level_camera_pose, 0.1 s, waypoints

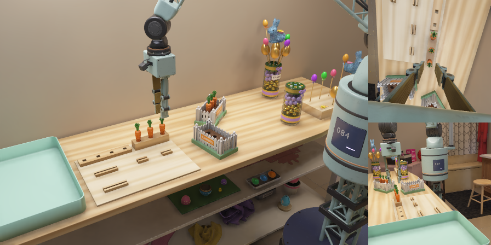R -95 631 1258, 0 100 0, -50 0 87, 40. Base. Camera 1543, 0 48 88, 100 0 0
R476658565500600500450500587040 B500500500

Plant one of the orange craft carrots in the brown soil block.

R476658565500600500449500586040
